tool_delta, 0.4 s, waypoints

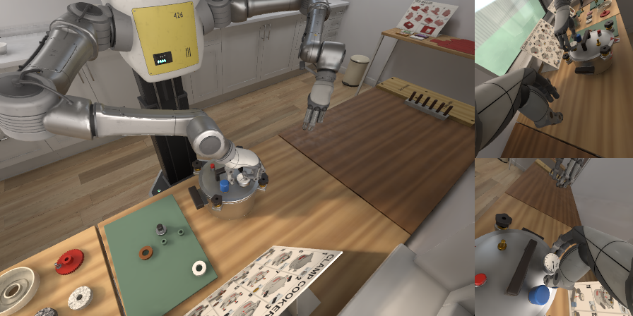R 28 536 443, -1 100 -1, 95 1 30, 51, tips 13 17 134, 26 84 135, 7 84 135, -10 43 71. L 268 471 655, 0 100 0, 30 0 96, 32, tips 15 -27 135, 26 -74 136, 7 -75 136, -11 -43 71. Base. Camera 703, 1 71 71, 100 -2 0

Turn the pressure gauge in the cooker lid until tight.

R500500498499500418499t500499500i500500500m500500500r500500500 L499501500500500500499t500500500m500500500r500500500 B500500500
